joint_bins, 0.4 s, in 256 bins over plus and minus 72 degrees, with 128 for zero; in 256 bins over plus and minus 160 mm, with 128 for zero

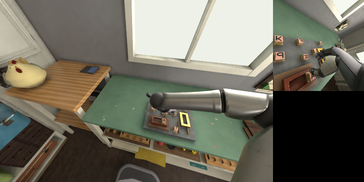R joints 123 26 55 118 -96 -89 140, 446 -84 93, 0 0 -100, 56 -83 0, 34, tips 12 16 104, 20 63 105, 5 63 105, -8 34 56. Torso joints 700. Base. Camera 129 19 574, 67 17 -72, 25 -97 0

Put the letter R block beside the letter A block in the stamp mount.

121 114 123 94 156 119 151 116 128 127 128 128 128 128 128 128 128 128 128 128 128 128 128 128
